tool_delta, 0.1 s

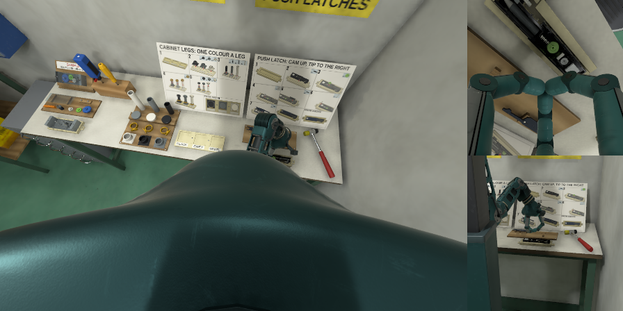R 181 726 326, 0 100 0, -99 0 -12, 2, tips 0 -9 136, 8 5 136, -9 5 136. Camera 774, 0 93 37, 100 0 0

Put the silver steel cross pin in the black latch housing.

R509515501500500462498t500501500i498499498m501500499
